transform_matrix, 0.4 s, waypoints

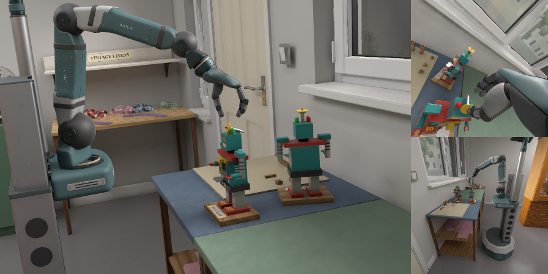R 483 -246 317, 1 0 -100, 85 -53 1, 36, tips 15 22 124, 24 72 126, 6 73 125. Base. Camera -36 -1516 557, 32 92 -22, 94 -34 -8
matrix: 0.535 0.845 0.011 0.483 0.845 -0.535 -0.001 -0.246 0.005 0.010 -1.000 0.317; gripper: 0.036; thumb: 0.015 0.022 0.124; index: 0.024 0.072 0.126; middle: 0.006 0.073 0.125
base: 0.000 0.000 0.000

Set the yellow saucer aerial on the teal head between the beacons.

matrix: 0.534 0.846 0.011 0.483 0.846 -0.534 0.001 -0.246 0.007 0.009 -1.000 0.325; gripper: 0.040; thumb: 0.015 0.018 0.125; index: 0.024 0.076 0.126
base: 0.000 0.000 -0.001
